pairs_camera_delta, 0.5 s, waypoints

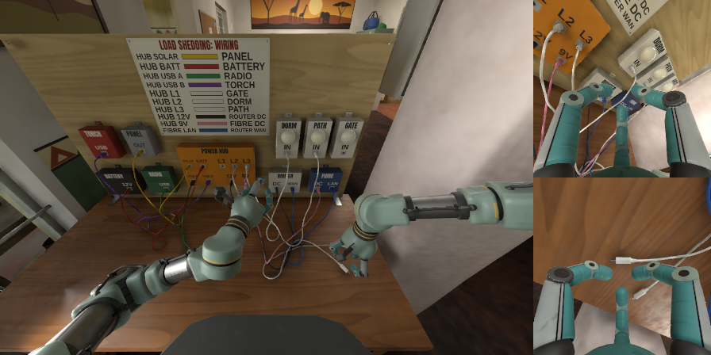R 268 272 575, 0 81 59, -10 -59 80, 30, tips 0 -23 133, 20 12 133, -20 11 133. L -17 29 551, 31 -56 77, 16 -76 -63, 32, tips 0 24 147, 21 -12 146, -21 -12 147. Base. Head 0 36. Camera 607, 0 -81 -59

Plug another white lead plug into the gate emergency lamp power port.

R: position x=-9 y=+46 z=+24 rotation rx=+0.4 ry=-0.7 rz=+0.1 thumb thumb_x=+0 thumb_y=+0 thumb_z=+0 index index_x=+0 index_y=+0 index_z=+0 middle middle_x=+0 middle_y=+1 middle_z=+0 | L: position x=-1 y=+0 z=+0 grip=-1 thumb thumb_x=+0 thumb_y=+0 thumb_z=+0 index index_x=+0 index_y=+0 index_z=+0 middle middle_x=+0 middle_y=+1 middle_z=+0 | base forward=+0 left=+0 turn_left=+0.0
